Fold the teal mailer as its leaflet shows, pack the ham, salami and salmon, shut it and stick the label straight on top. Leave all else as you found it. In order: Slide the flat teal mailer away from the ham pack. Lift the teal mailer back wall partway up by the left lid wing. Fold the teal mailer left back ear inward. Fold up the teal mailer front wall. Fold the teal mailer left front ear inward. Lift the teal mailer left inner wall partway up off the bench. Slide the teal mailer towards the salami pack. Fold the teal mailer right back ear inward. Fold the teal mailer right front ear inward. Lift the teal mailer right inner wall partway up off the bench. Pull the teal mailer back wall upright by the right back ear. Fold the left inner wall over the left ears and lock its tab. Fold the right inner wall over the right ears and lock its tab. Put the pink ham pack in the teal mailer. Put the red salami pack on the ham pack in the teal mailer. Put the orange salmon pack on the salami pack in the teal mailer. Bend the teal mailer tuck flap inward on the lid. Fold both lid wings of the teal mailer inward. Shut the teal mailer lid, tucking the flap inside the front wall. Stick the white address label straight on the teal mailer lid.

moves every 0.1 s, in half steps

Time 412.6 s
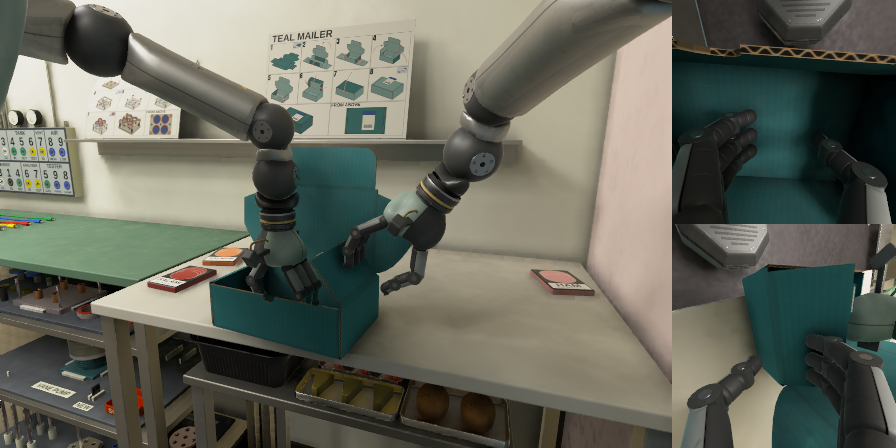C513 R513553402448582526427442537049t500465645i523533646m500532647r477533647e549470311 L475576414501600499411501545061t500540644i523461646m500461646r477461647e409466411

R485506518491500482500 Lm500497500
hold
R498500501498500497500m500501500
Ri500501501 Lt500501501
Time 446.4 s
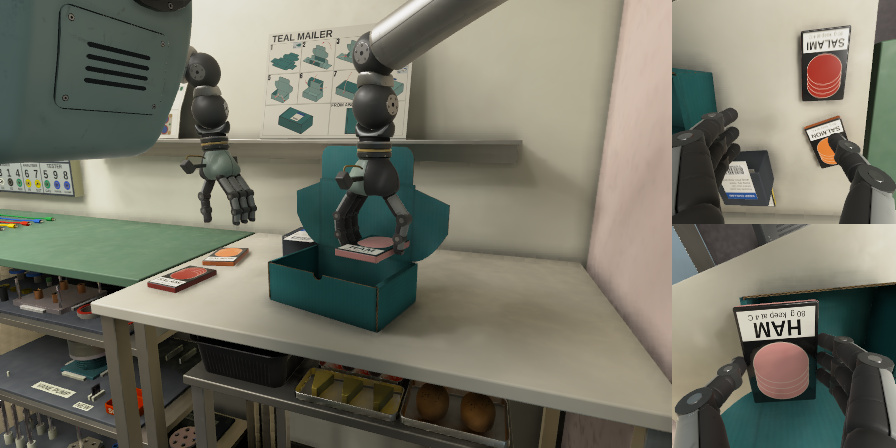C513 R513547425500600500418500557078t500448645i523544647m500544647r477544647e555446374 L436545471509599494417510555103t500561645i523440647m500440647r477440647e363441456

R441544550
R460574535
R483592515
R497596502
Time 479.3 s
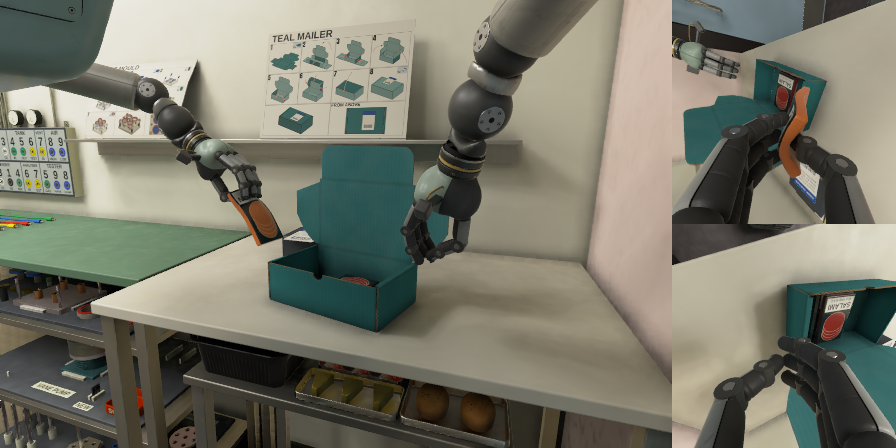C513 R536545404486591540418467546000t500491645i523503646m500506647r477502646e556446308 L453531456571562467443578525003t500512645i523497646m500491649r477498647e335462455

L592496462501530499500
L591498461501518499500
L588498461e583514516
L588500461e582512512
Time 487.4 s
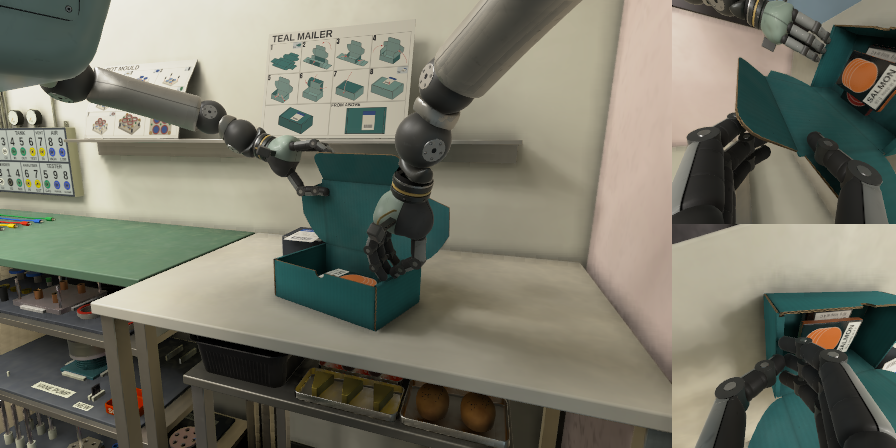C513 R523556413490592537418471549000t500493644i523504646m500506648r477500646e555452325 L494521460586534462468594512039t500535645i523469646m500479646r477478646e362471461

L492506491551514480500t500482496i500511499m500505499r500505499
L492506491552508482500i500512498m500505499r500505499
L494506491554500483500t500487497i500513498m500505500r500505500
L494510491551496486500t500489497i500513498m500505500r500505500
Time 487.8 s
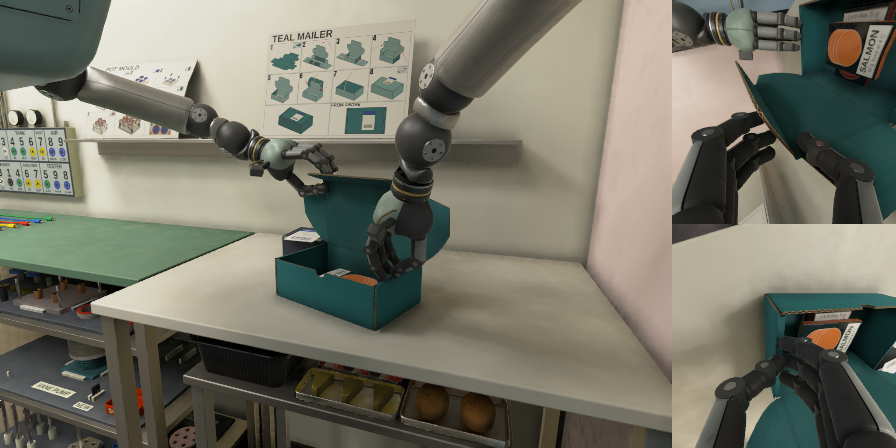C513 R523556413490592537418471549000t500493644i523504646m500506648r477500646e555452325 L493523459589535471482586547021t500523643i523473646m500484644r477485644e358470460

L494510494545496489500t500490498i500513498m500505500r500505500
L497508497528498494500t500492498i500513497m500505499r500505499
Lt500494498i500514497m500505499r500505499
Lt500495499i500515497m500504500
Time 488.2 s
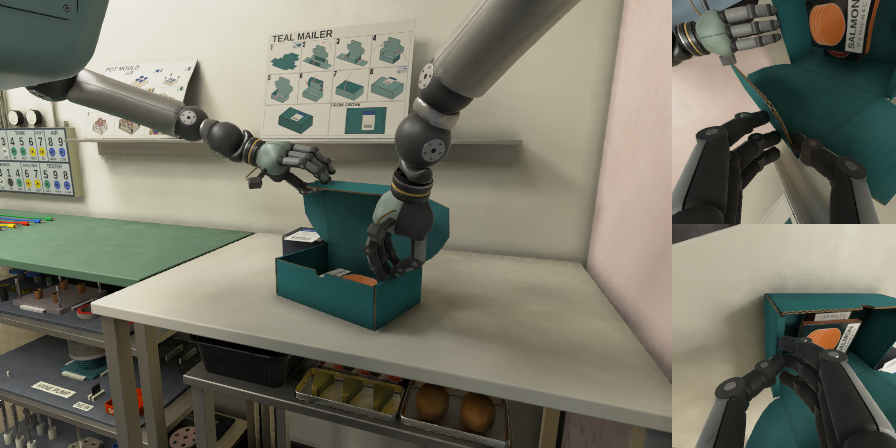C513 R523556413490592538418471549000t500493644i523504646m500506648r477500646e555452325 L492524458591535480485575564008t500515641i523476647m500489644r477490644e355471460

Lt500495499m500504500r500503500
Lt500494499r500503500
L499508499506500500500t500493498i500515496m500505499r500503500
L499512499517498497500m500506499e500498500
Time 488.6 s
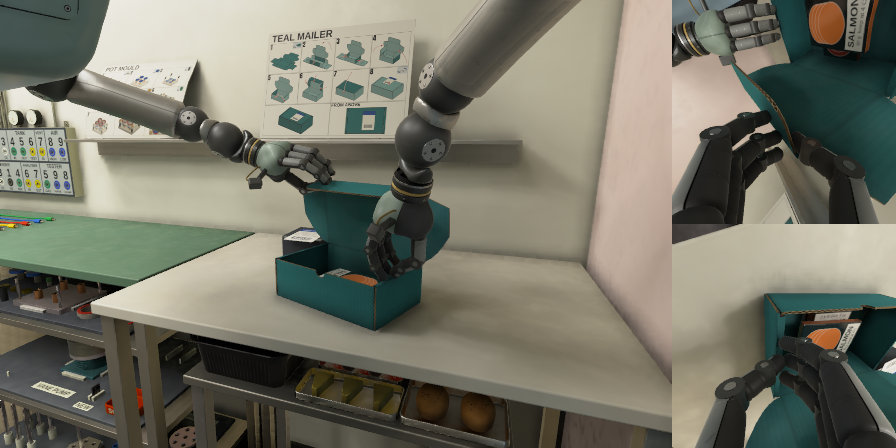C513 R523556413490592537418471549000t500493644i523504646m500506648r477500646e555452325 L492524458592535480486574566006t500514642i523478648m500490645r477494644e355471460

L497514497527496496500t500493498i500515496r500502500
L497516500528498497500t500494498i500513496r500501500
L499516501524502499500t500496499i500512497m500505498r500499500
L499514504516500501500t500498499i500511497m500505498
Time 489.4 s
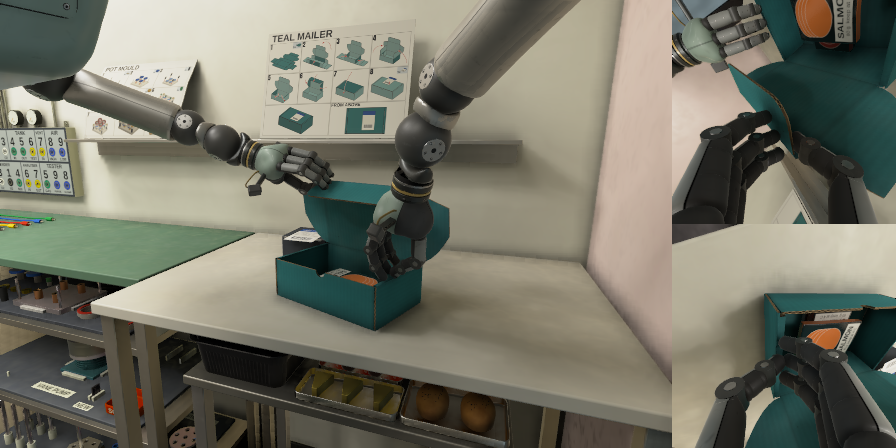C513 R523556413490592537418471549000t500493644i523504646m500506648r477500646e555452325 L492525458592535483487569572008t500514642i523477648m500488646r477495644e354470459

L500492497465502510500t500501500i500499500
L496488501456500513500t500501500m500499500r500498500
L494484506450498515500t500504500i500497500m500496500r500496500
L494482508448498515500t500511501i500495499m500490500r500488501
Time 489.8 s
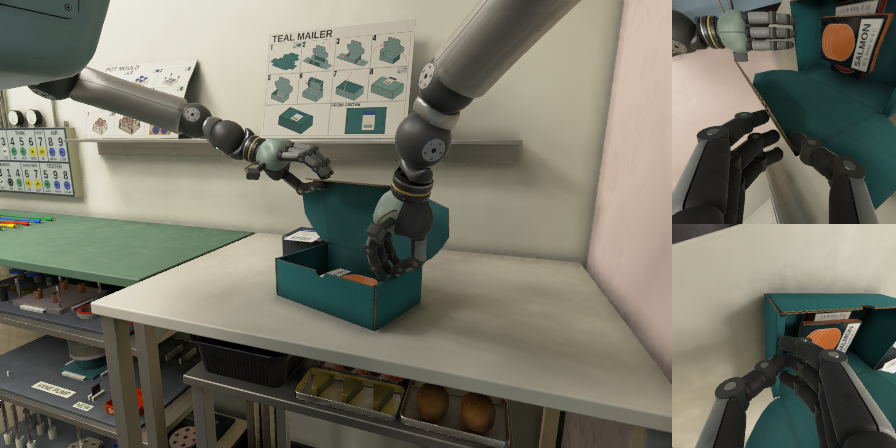C513 R523556413490592537418471549000t500493644i523504646m500506648r477500646e555452325 L491522458589536471480586546011t500516642i523474648m500487646r477493644e356470460

L483484514450496515500t500517501i500494498m500487500r500482502
L456488529459494515500t500513502e482486501
R500514492 L439494541472494511500t500506501i500498499m500494500r500490501e467482498
R500494492 L452498531t500501501i500501500r500495501
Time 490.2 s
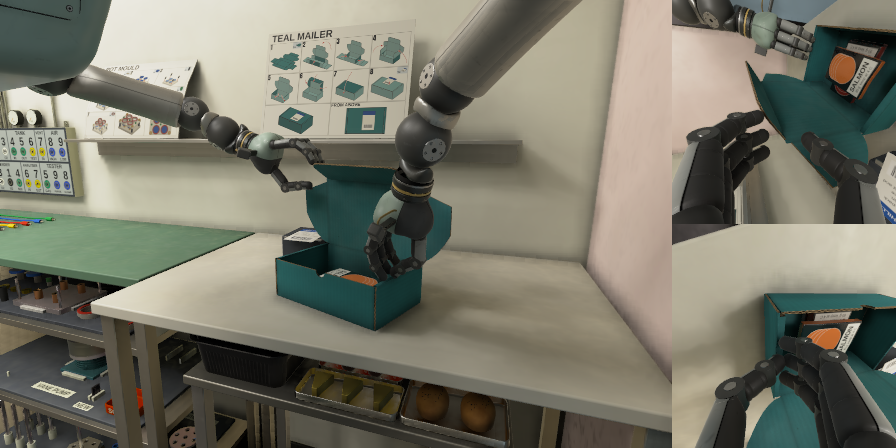C513 R523556413490592537418471549000t500493644i523504646m500506648r477500646e555452325 L483520464587535464469594517037t500529644i523469646m500475646r477476646e352467460

R507476487503494497500t500503499i500496500m500495498r500502500e504482484 L473502513500502500500t500499501i500502501
R528470480511476497500t500496500i500505501m500503499r500509501e507478456 L483500506510508499500i500503501
R547474468518460496500t500486500i500516501m500509499r500516501 L484498504520516494500i500503500m500499500
R554476463520456494500t500482500i500520500m500515499r500519500 L483498506531524492500
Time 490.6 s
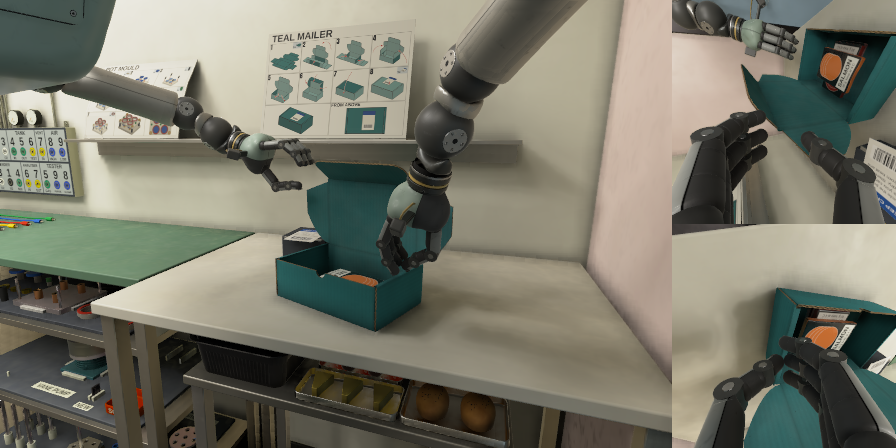C513 R528551409485590541410470533003t500489645i523507647m500509647r477507646e556448315 L478521468585536461472593525038t500529645i523471647m500473646r477474646e350466460

R554476466520456494500t500484501i500516500m500516500r500517501 L484500507538528490500
R554480472520456494500t500490500i500513500m500512500r500513500 L486502511540530492500i500501500
R555480476520454494500m500507500 L486504514540532492500
R555474488518454496500i500504500 L486502514538532490500
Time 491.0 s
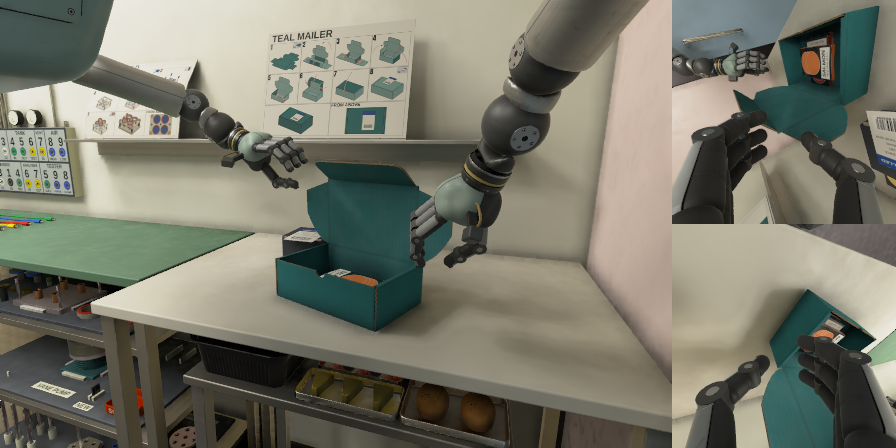C513 R540546402474584547404472496033t500474645i523525647m500524647r477525646e556447303 L475521470578542454488582556038t500529645i523473647m500473646r477474646e354459463

R552470499518456496500r500501500 L487504513540530489500
R547466516521454496500t500499500e503484531 L487504513541530490500e532460513
R541464530521454496500 L487506513541532490500
R535464538520454494500 L490506516541532490500
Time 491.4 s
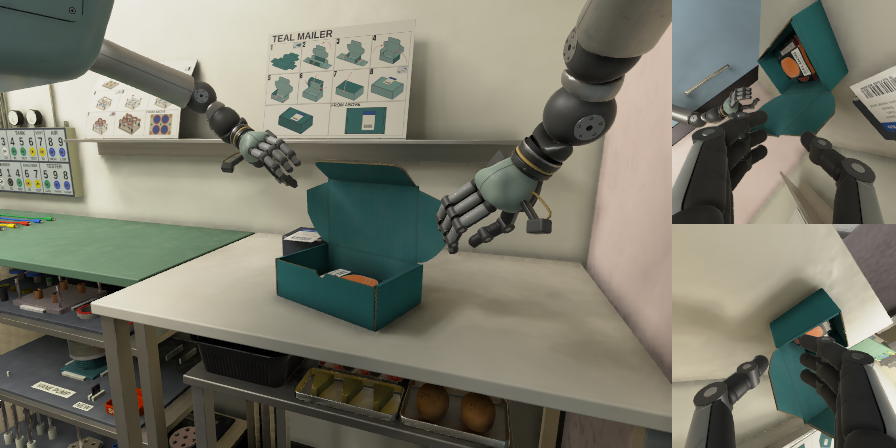C513 R551539405459578548411478460036t500473645i523526647m500526647r477526646e556444307 L472522473570551451510562578038t500529645i523473647m500473646r477474646e360451465

R531468543518456493500 L490508516541530490500
R528466545520456494500 L494506514541530490500
R520466548520456494500 L496508513540530492500
R501472550520456494500 L497508511540532492500
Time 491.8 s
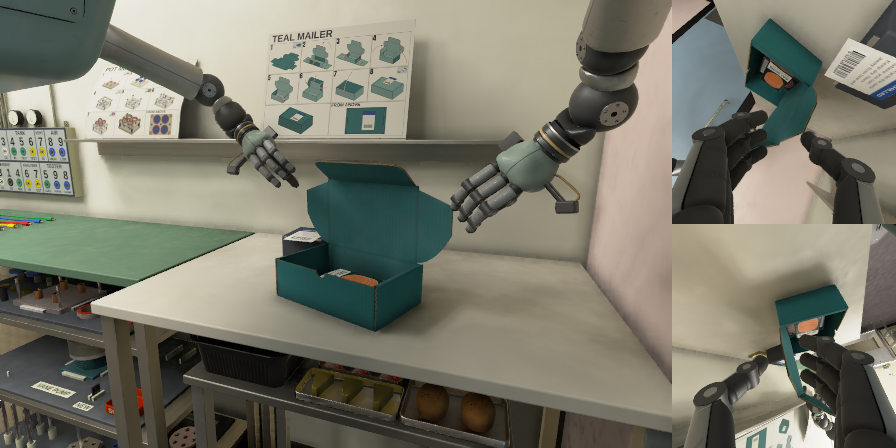C513 R557532415447573543429489430036t500473645i523526647m500526647r477526646e555441324 L471525477563561452533535588038t500529645i523473647m500473646r477474646e365445466

R488480545517460494500 L497508511541532490500
R490490524508478497500 L499510513540530489500
R494496506 L499508510535526490500
L500502503521516496500
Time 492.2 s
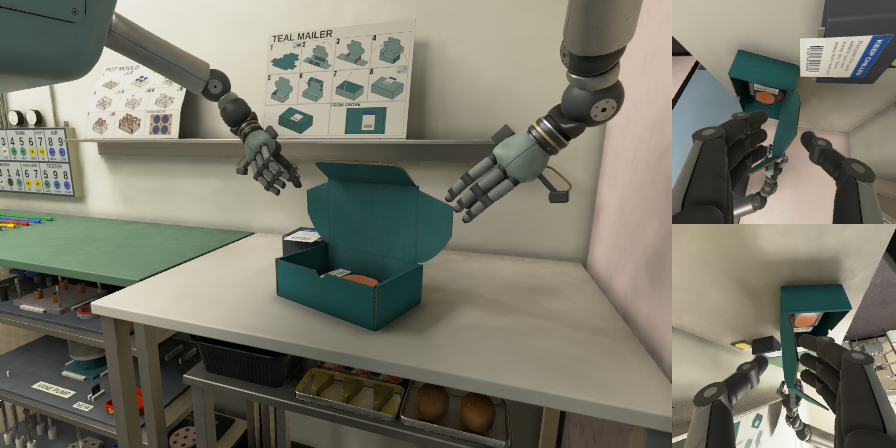C513 R556529422440571538443497418036t500473645i523526647m500526647r477526646e553440334 L471527480558569457555506584038t500529645i523473647m500473646r477474646e370439466

hold
L499498499
L497500500
hold
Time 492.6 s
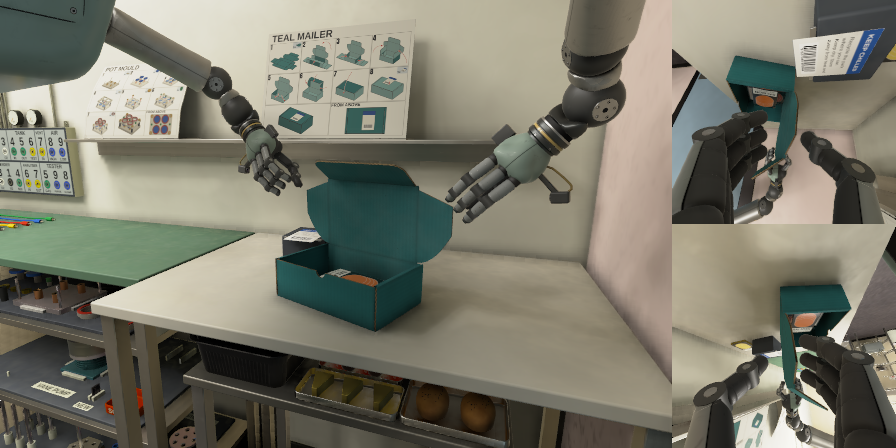C513 R556530421441571538443497418036t500473645i523526647m500526647r477526646e553441334 L471527480557571458556503582038t500529645i523473647m500473646r477474646e371439466

hold
R496498499
hold
hold
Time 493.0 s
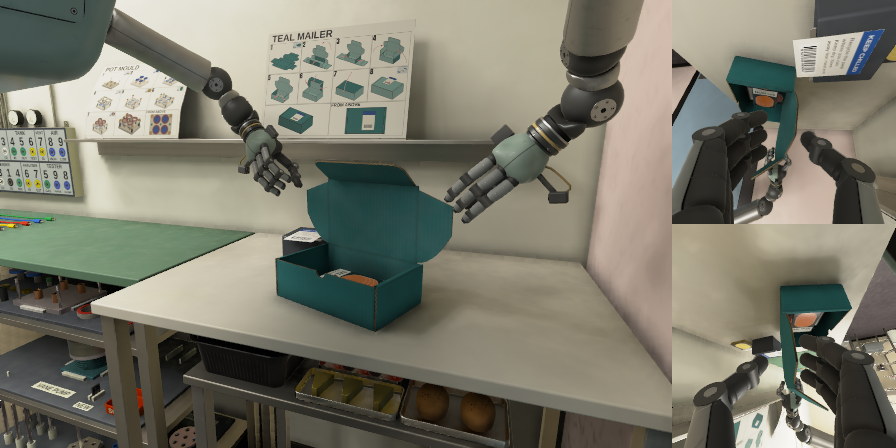C513 R556530422441571538443497418036t500473645i523526647m500526647r477526646e553441334 L471527480557571458556503583038t500529645i523473647m500473646r477474646e371439466

hold
R484506493501502499500t500502500i500498500m500497500r500498500 L518510502501504499500t500497500i500502500m500502500r500502500
R473512490504504496500t500505500i500495500m500495500r500496500 L540520503504508496500t500495500i500505500m500504500r500505500
R470512498507504496500m500495500r500496500 L548524495506510497500t500495500i500505500m500504500
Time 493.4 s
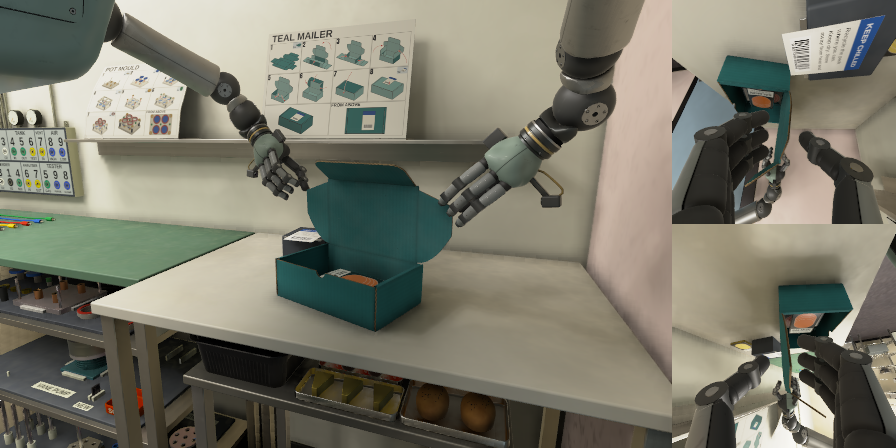C513 R552531421443571541441499419030t500475645i523523647m500523647r477523646e554441331 L477530481556570457560501580033t500526645i523476647m500475646r477476646e376441466

R472512508506504497500t500504500i500496500r500496500 L547522485506510497500t500495500i500505500m500504500r500505500
R470510515506506497500t500503499m500498499r500499500 L543520475506510494500t500499500i500501500m500499500r500499500
R470508518504504496500t500501500m500499500 L535516470506508494500t500495499i500502500m500502500r500502500
R480504511503502497500t500501500m500499500 L520508480t500499500m500501500r500501500
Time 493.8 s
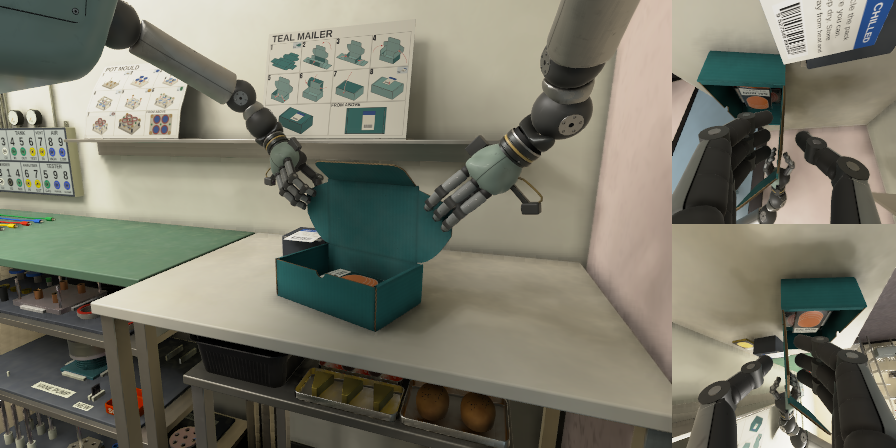C513 R547534425445571545439503421025t500478644i523520647m500520646r477521646e555443328 L486535475555571456565496576027t500522645i523479647m500477646r477479646e385444465

R490500504t500506498i500497499m500497499r500497499 Lt500499500i500501500m500500501r500501500
Rt500499500i500499500m500501500r500501500 Lt500494498i500503499m500502499r500503499
Rt500503500i500498500m500498500r500499500 Lt500499500i500501500m500501500r500501500
Rt500499502i500500501m500500501r500500501 Lt500497500i500504500m500504500r500504500
Rt500503501i500496501m500496501r500496501 Lt500497501i500504501m500504501
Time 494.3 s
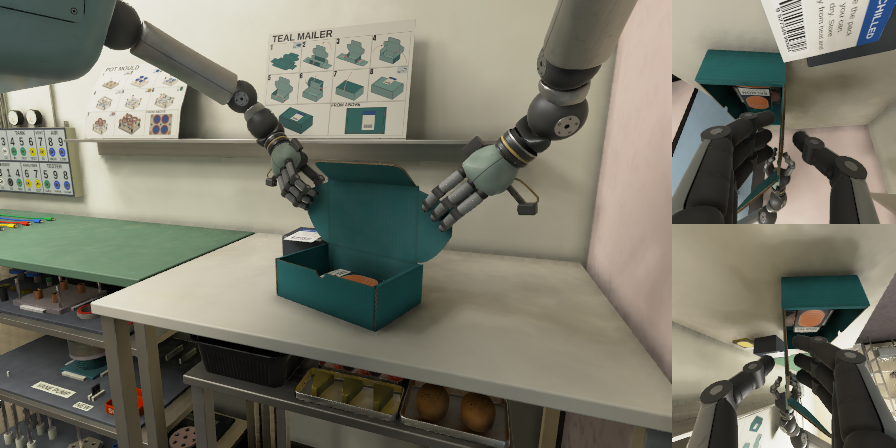C513 R547534425446571545439504421021t500480644i523518647m500519646r477521646e555444328 L486535475556571456565496576023t500519644i523481646m500479646r477481646e386445465

Rt500504500i500495500m500495500 Li500504500m500504500r500504500
Rt500505500i500494500m500494500r500495500 Lt500496500i500505500m500505500r500504500
Rt500505500i500494500m500494500r500494500 Lt500495500i500506500m500505500r500504500
Rt500505500i500494500m500495500r500494500 Lt500495500i500505500m500505500r500504500
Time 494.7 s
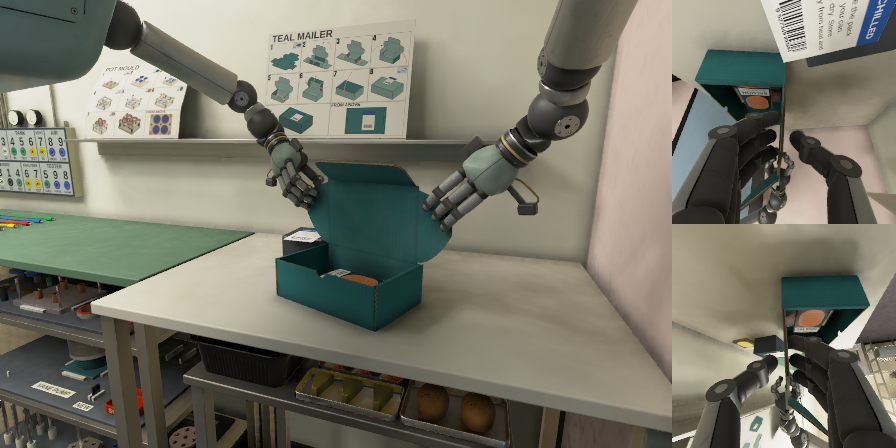C513 R547534425446571545439504421011t500484645i523513647m500513647r477516647e555444328 L486535475556571456565496576013t500515645i523487647m500485647r477486646e386445465

Rt500505500i500494500m500494500r500494500 Lt500496500i500505500m500505500r500504500
Rt500505500i500493500m500494500r500494500 Lt500495500i500506500m500505500r500504500
Rt500505500i500494499m500494500r500494500 Lt500495500i500505500m500505500r500504500
Rt500501500i500498499r500494500 Lt500495500i500502500m500505500r500504500
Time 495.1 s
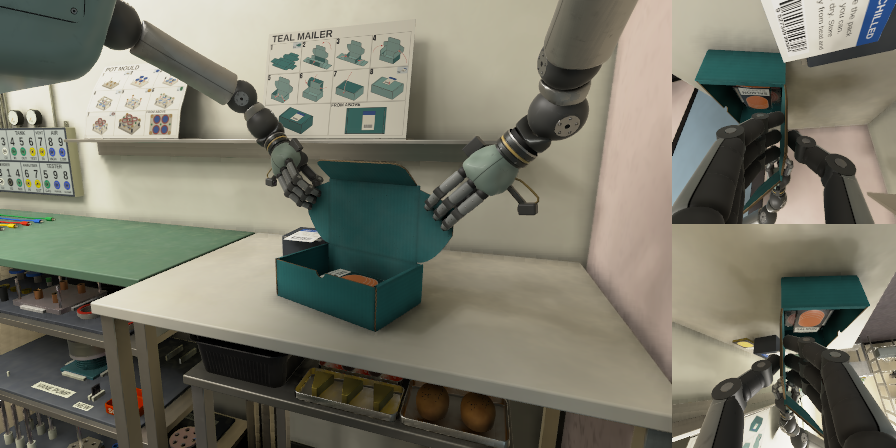C513 R547534425446571545439504421001t500489645i523507648m500507647r477509647e555444328 L486535475556571456565496576002t500510645i523492647m500490647r477490646e386445465

Rt500505498i500496498m500497499r500498499 Lt500501500i500501499m500506500r500504500
Rt500511495i500493497m500495497r500496498 Lm500501500r500505500
Rt500516491i500490495m500492495r500494496 Lt500493497i500505498m500503498r500502499
Rt500516492i500490496 Lt500485494i500508497m500505497r500503498
Ri500490496m500491496r500494497 Lt500481491i500510496m500507496r500505496
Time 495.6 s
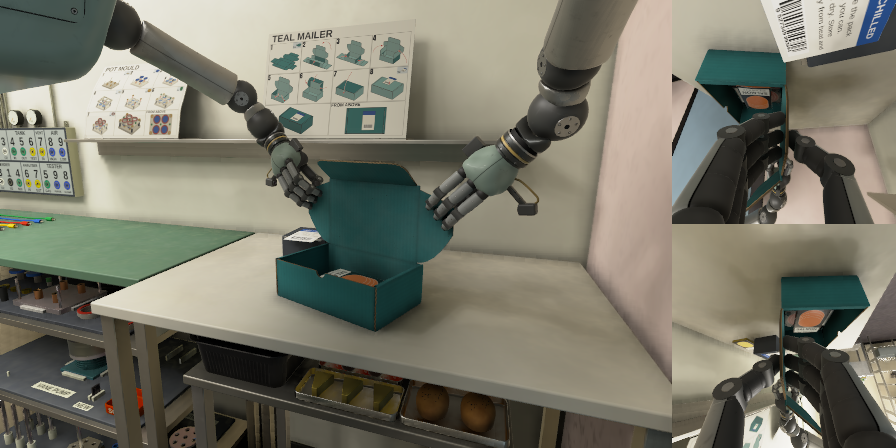C513 R547534425446571545439504421000t500490644i523506647m500506646r477506646e555444328 L486535475556571456565496576000t500509645i523493647m500493647r477493647e386445465

R497496497500502500500 L497500497500498500500t500483492r500507497
R494498491499514501500 L492500491499486501500t500485492m500508496r500507497
R490498487496526504500 L487500484494472503500m500508497
R486498486496532507500 L485500479492464503500
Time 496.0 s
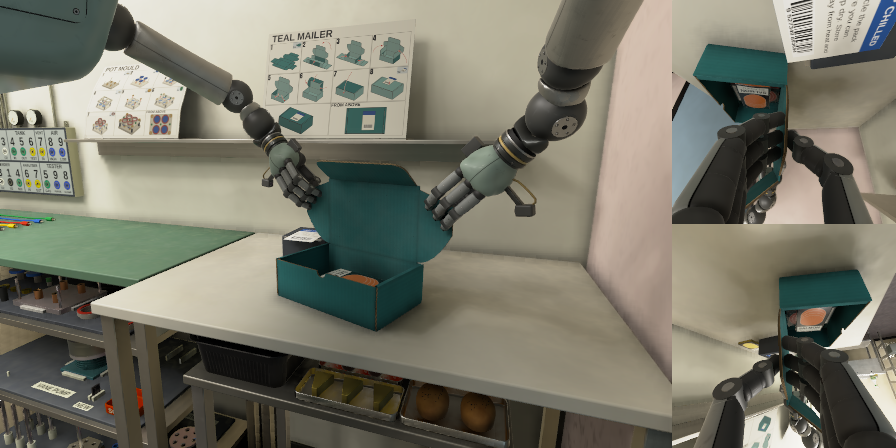C513 R546534424449571549431501427000t500490644i523505647m500506646r477507646e556445323 L486535474559570461557498582000t500508645i523493647m500493646r477492646e380445466

R485498487497532506500 L486500477493464501500e452506503
R486498489497534506500 L489500477493464501500e460504503
R484498490497534508500 L492500480493466501500r500509497e463514500
R482498493497532508500i500494497r500491496 L493500479493464501500e466520500
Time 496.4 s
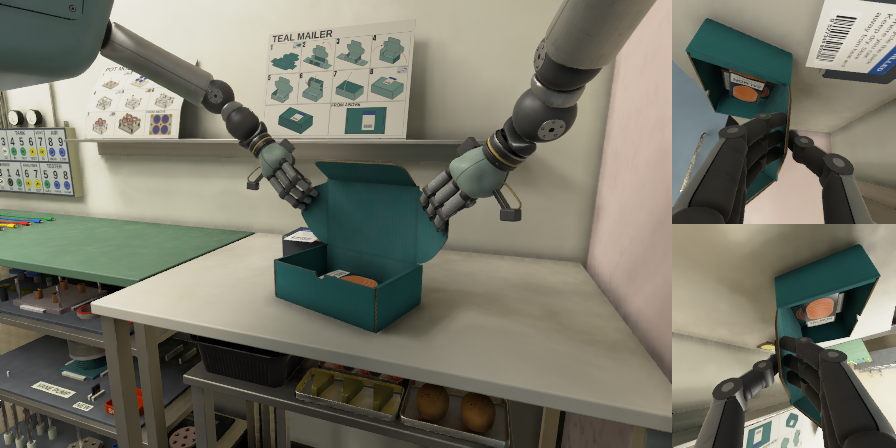C513 R544534422460570559415496447000t500490644i523504646m500506646r477508646e556447312 L483535470567570474532504595000t500508645i523495646m500493646r477491647e369446466

R480498494499532507500 L494500477490464501500e469518497
R480498494499532507500 L496500476492464500500e475514497
R480498497497532508500e499504484 L499500473492466500500
R479498498497532508500e499502487 L500500475492466500500i500507498r500510496
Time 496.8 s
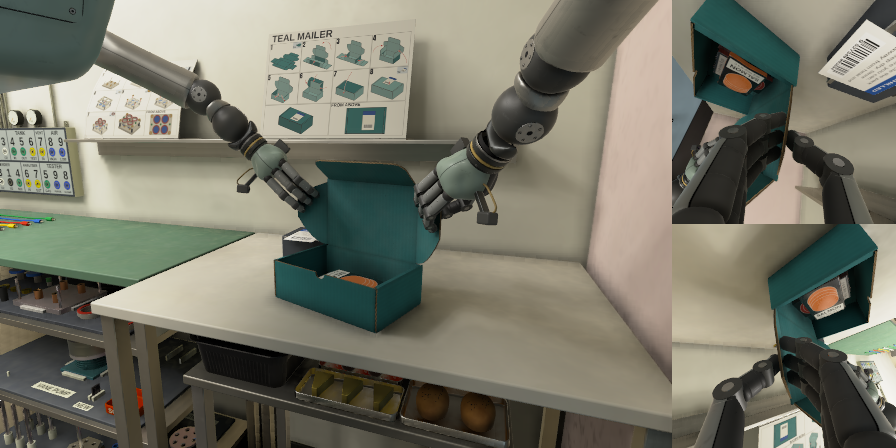C513 R541534421470569566406491466000t500490644i523504646m500506646r477508646e556449305 L482535467571569487509509599000t500508645i523495646m500493646r477491647e362449465

R479498498500532508500e499506487 L502500476493464499500
R477498500500532508500e499510490 L503500475492464497500
R477498503501534507500e499510496 L506500475492466497500
R479498504501532507500e500506500 L509500477493466496500
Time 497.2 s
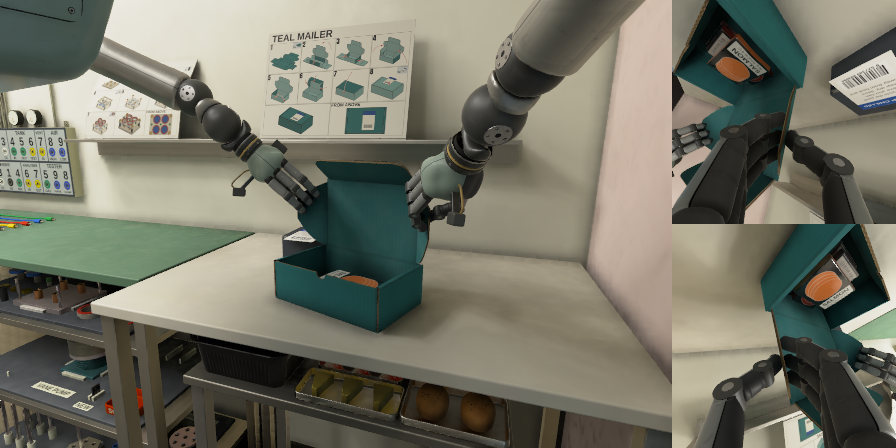C513 R538534420483568571402485491000t500490644i523504646m500506646r477508646e555450301 L483535463573568503482515597000t500508644i523494647m500493646r477492647e360452465

R479498504501532507500 L509500477493464496500
R480498506501532507500 L509500477493464496500
R479498507503532508500 L510498479493466496500t500485493i500508496
R479498507503532508500 L511500480496466496500
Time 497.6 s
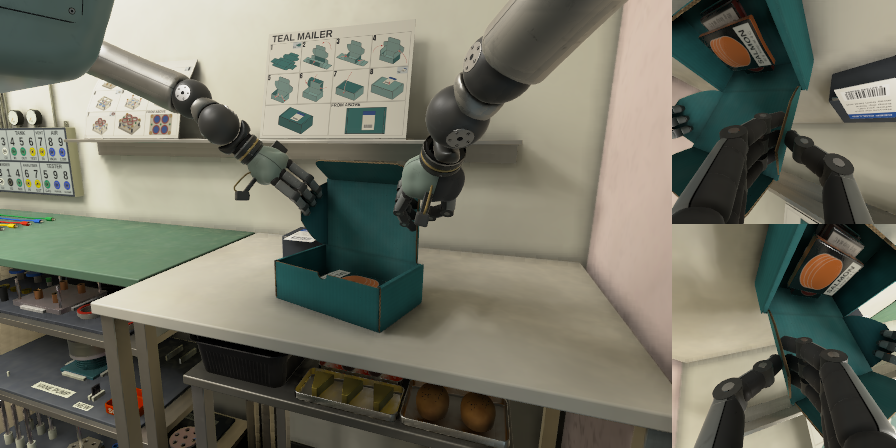C513 R535534421497567574403480515000t500491644i523504646m500506647r477508647e555452302 L484535459572567519457521588000t500508644i523494647m500493647r477492647e363456465

R480498508503532506500 L513500479496466496500
R482498510503532506500 L513500479494466494500
R480498508506530506500 L514500480496468493500e544524496
R479504498513518499500 L504506479506480489500e527520496
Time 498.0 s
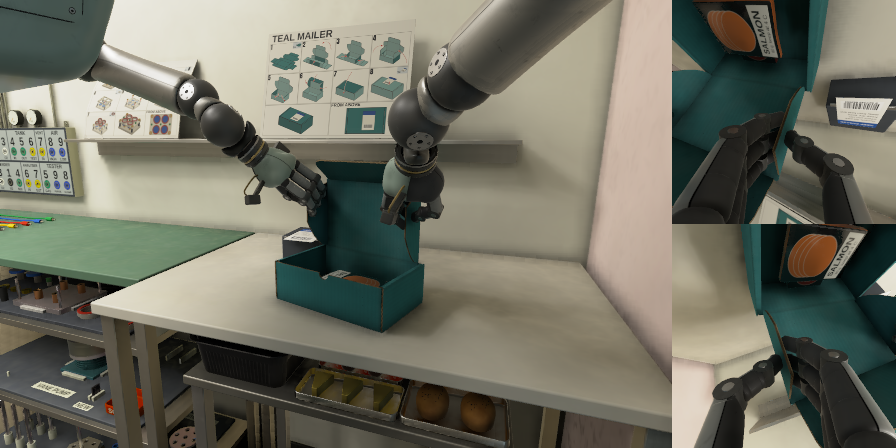C513 R532534423514566574412474540000t500491644i523505646m500506647r477508647e555455306 L487535455566566536435526571000t500508644i523494647m500493647r477492647e371461464

R477510486520504489500 L493512473517494486500e510518496
R477514480521500485500 L487514470521500485500e514512497
R480514480521500485500 L487516476521500485500e530512496
R482514484520498486500e487552493 L489516480520502486500t500486493i500510495r500509495e544520493
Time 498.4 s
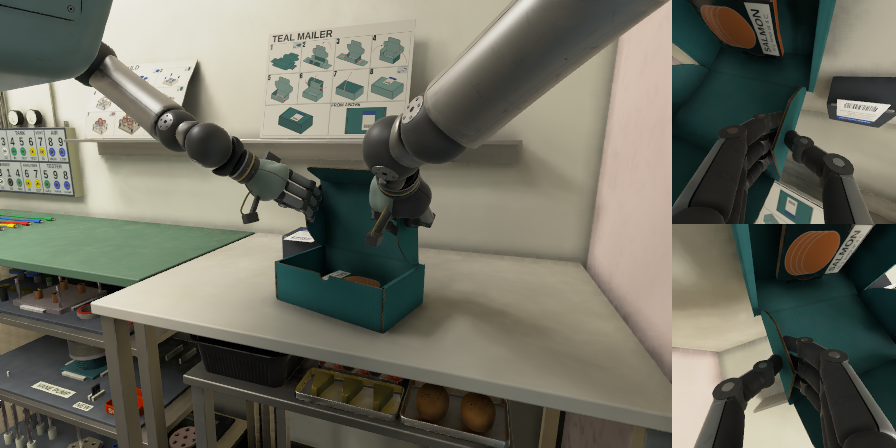C513 R528537419522553582411476539000t500491644i523506647m500506647r477507646e554462304 L485537451571553547435524572000t500508644i523493647m500492647r477492647e374463463

R486518486520496486500e484558496 L487520484520502486500e551534486
R485522484523496483500 L487524484521504485500e552552479
R485524482524496482500i500492497m500490495 L485526484524504485500e543568472
R486526480521494482500 L485528484526506486500e520580466
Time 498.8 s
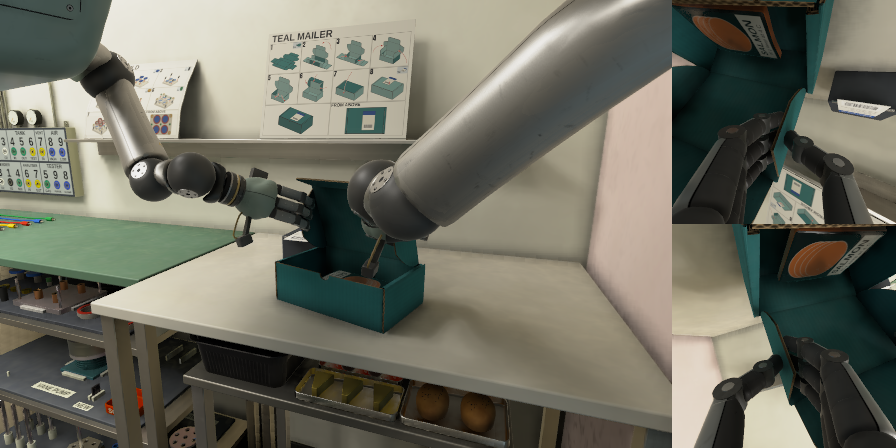C513 R526540416525537589408480534000t500491644i523506647m500506647r477508646e550474303 L482541447577538552438520576000t500508644i523493647m500492647r477491646e383473460

R486530480518492482500 L485532484526508489500e496580465
R486532483516490482500 L483534486524510490500t500487494r500511495e483572466
R487534484513490485500 L485534487520508492500e478560469
R487536484511494486500 L487536487517506494500e476556467
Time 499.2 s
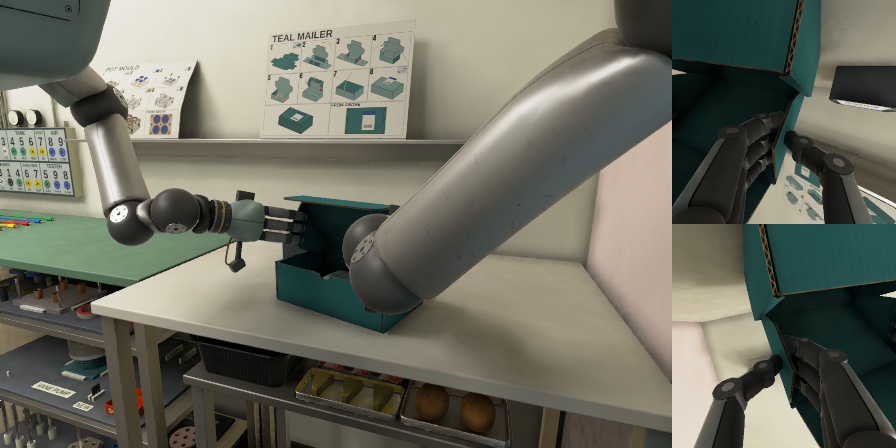C513 R524546412524523594404488527000t500491644i523505647m500506647r477508646e546482304 L478547444582523553444512582000t500508644i523493647m500492647r477491646e381488453

R490534487509496489500 L489536489514506494500e478550469
R492524491504496493500 L493526493508504497500e486530480
R494510497
hold
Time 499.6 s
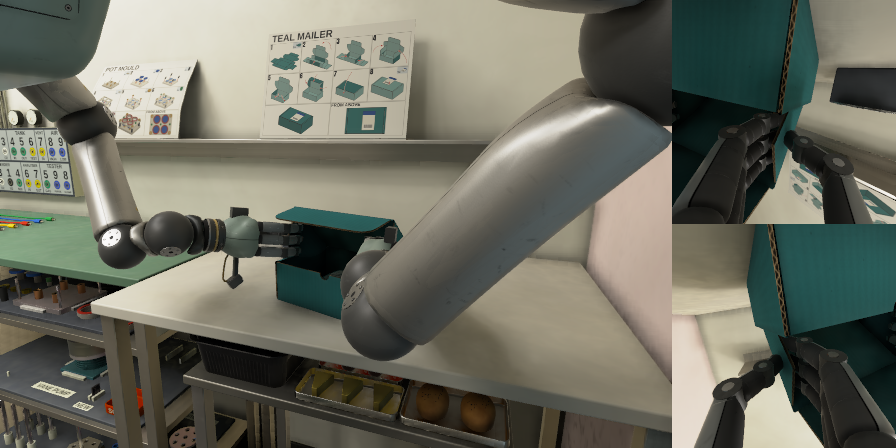C513 R523551410523516596403493524000t500491644i523506648m500506647r477508646e544487306 L477551443584517552446508584000t500508644i523493647m500492647r477491646e378495448

hold
L497498500500500500500
hold
L500500500
Lt500488495i500511494m500509496r500510496
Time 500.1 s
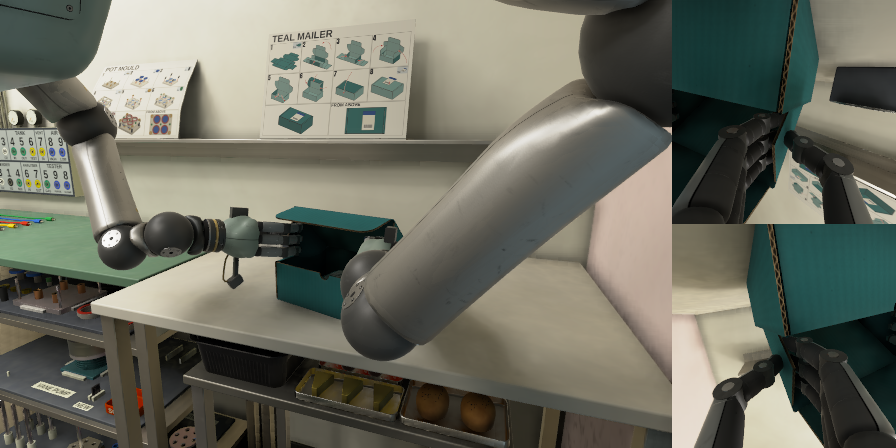C513 R523550410523516596403493524000t500491644i523506648m500507647r477508646e544487306 L477551443583516553446507584000t500508644i523493647m500492647r477491646e378495448

L497498500500500500500
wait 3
Ri500491496m500489495r500491497 Lt500491496i500508496m500506497r500507497
Lt500497499i500502499m500502499r500502499
Lt500501500i500499500m500499500r500499500
hold
Lt500501500
Lt500501500i500500499m500499500r500500499
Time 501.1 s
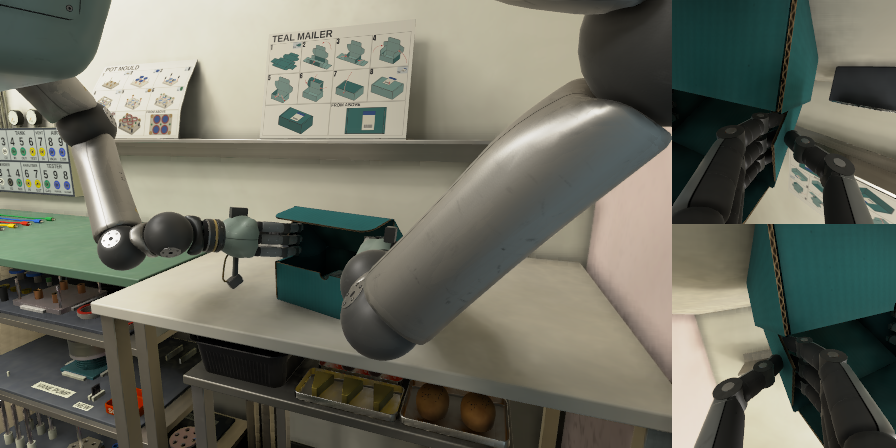C513 R523550410523516596403493524000t500491644i523505648m500507647r477508646e544487306 L477551443583516553446507584002t500509644i523491648m500490647r477489646e377495448

Lt500504500i500497500m500497500r500497500
Lt500508500i500492499m500494499r500493500
Li500493499m500495499
Li500496500m500497500r500497501
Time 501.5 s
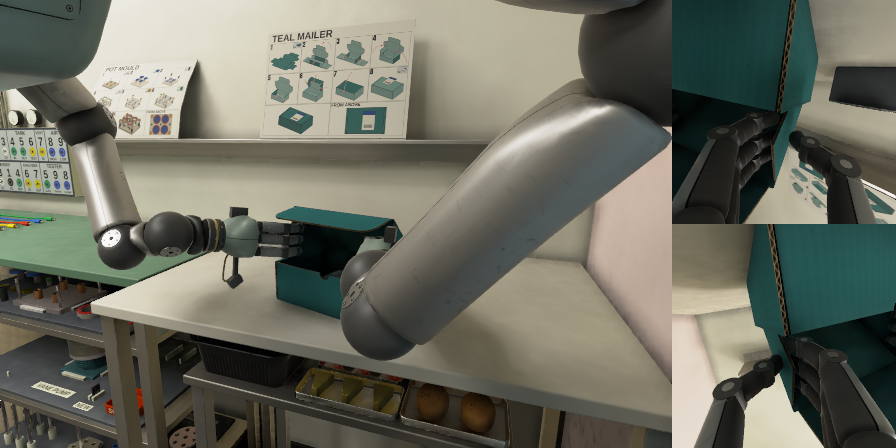C513 R523550410523516596403493524000t500491644i523505648m500507647r477508646e544487306 L477551443583516553446507584013t500516645i523485646m500485646r477483646e377495448

L496500493499502501500m500498500
L483506477497508503500t500505500i500496500m500496500r500496500e469502500
L469512463494514503500t500507501i500493500m500492500r500493500e442510493
Rt500513494i500490495m500488494 L462512456494516500500t500510500i500490500m500490500r500490500e432512488
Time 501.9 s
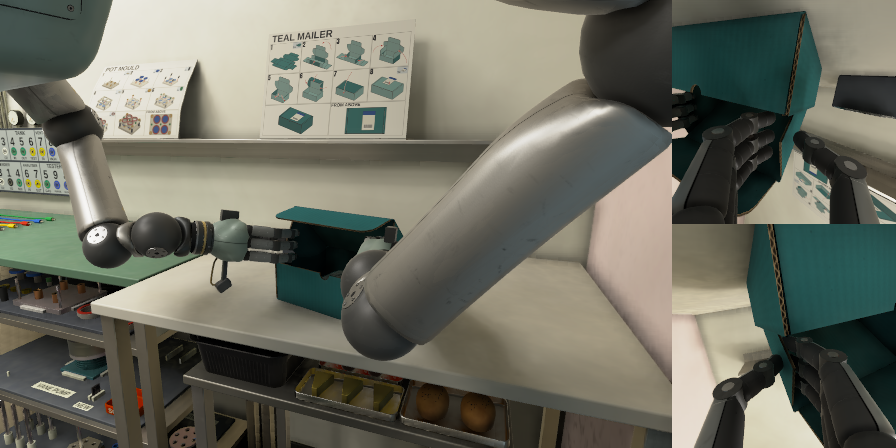C513 R523550410523516596403493524000t500491644i523505648m500507647r477508646e544487306 L473553437587519546451509587024t500521645i523480647m500480647r477478647e371496448

L465504462494516503500t500511500i500489500m500489500r500489500e431498495
L462482484490522518500t500510500i500491500m500491500r500491500e411446526
L458460505484528532500r500495500e391392549
L455448514484532538500e392362548
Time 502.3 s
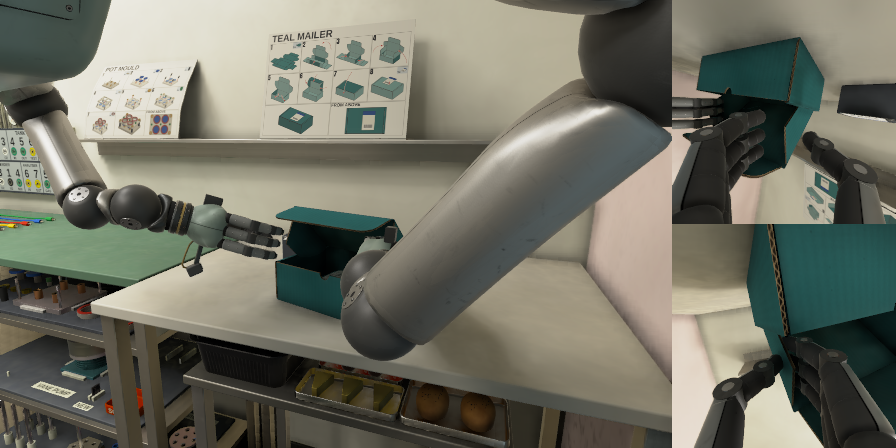C513 R523550410523516596403493524000t500491644i523505648m500506647r477508646e544487306 L466550434589533532463510592043t500531645i523470647m500470647r477469647e352486452

L456446513486532540500e412356536
L459450513484532538500
L465450513484532541500
L503446506490534538500
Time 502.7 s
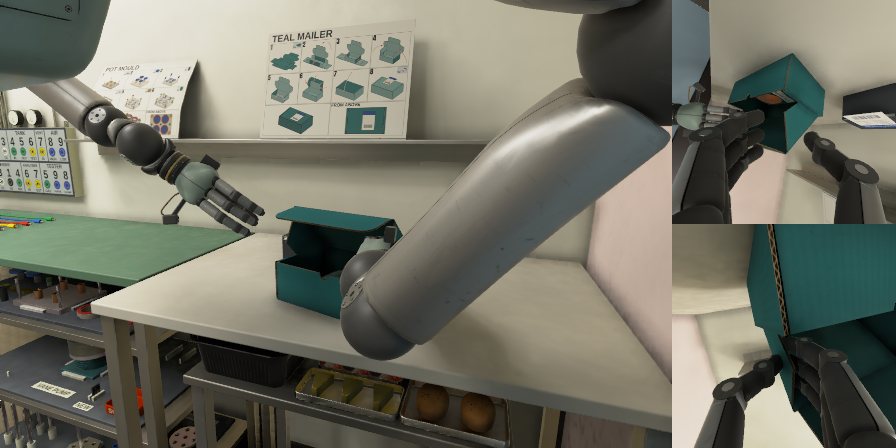C513 R523550410523516596403493525000t500491644i523505648m500506647r477508646e544487306 L457538437578562503485513598045t500532645i523469647m500469647r477469647e337458457

L544442499494538534500
L568440495497540534500e614414544
L575444490500540534500e638414535
L579454486500540531500e647424520
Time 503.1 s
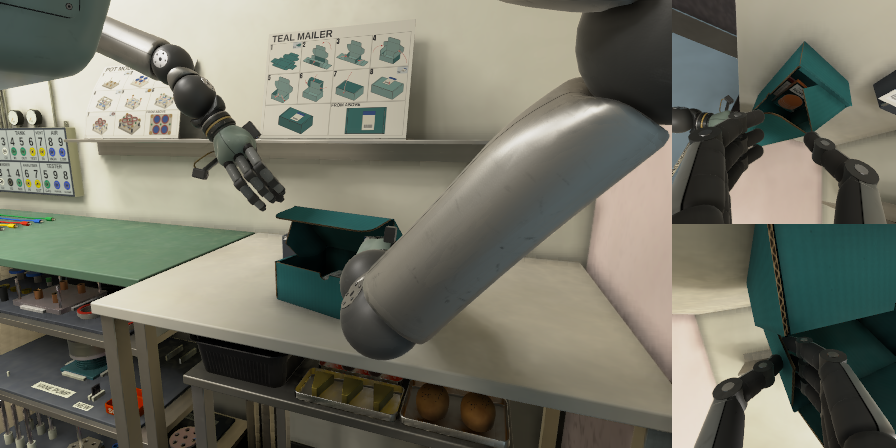C513 R523550410523516596403493524000t500491644i523505648m500506647r477508646e544487306 L471527435559579481512514598045t500532645i523469647m500469647r477469647e357440465

L582466481498540533500
L584480474498540533500
Rr500492497 L589492468498542530500
L586502465498542530500
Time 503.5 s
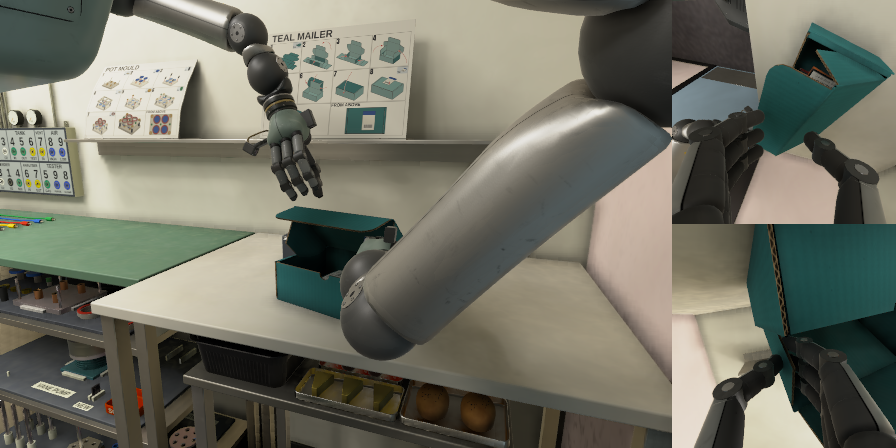C513 R523550410523516596403493524000t500491644i523505648m500506647r477508646e544487306 L489524429531589466538522590045t500532645i523469647m500469647r477469647e392430463

L584506465498540530500
L579508466498536527500
L578506468498534524500
L577504466500522517500
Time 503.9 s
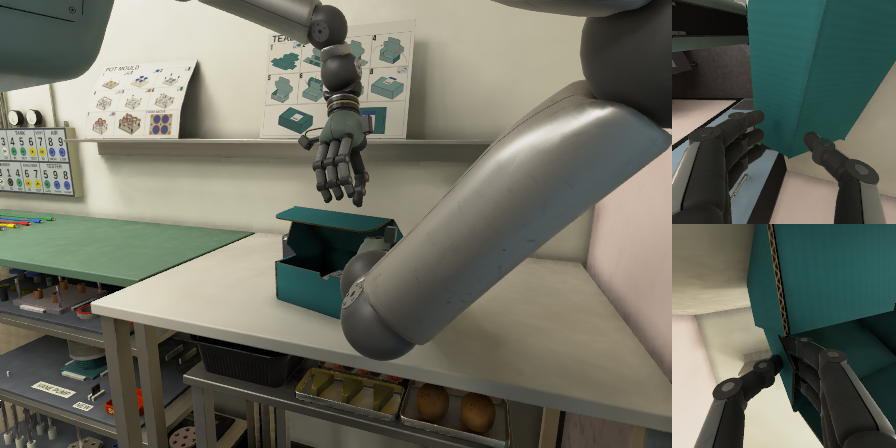C513 R523550410523516596403493524000t500491644i523505648m500506647r477508646e544487306 L504526422505591460554531578045t500532645i523469647m500469647r477469647e428428445

L577504464
L551512472501502499500
L513522485503500497500
L490528493504500496500
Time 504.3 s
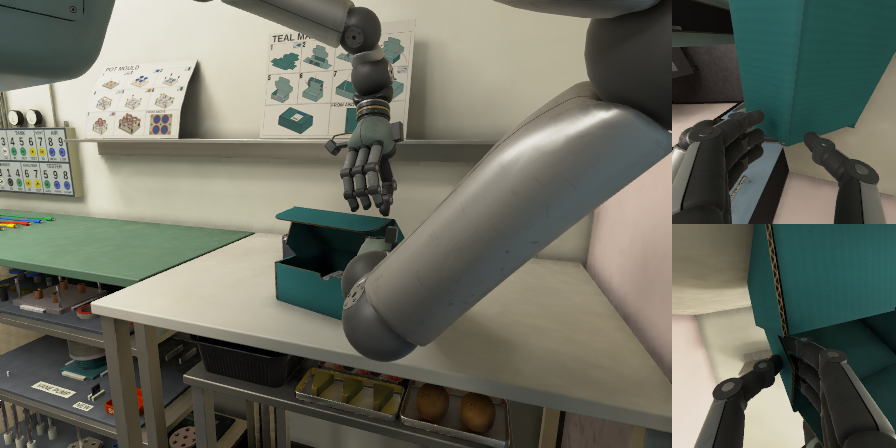C513 R523550410523516596403493524000t500491644i523505648m500506647r477508646e544487306 L515529416501592461556532576045t500532645i523469647m500469647r477469647e441433432

L487528493504500496500
Ri500489494 L493518493503500497500
L496506496
hold
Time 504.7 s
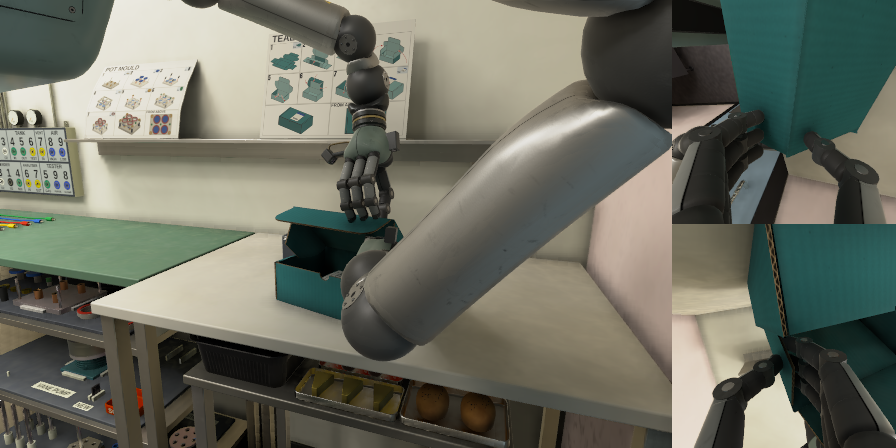C513 R523551410523516596403493524000t500491644i523505647m500506647r477508646e544487306 L514533415502593463557530577045t500532645i523469647m500469647r477469647e440434434

hold
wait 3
L496500501
hold
Li500500499
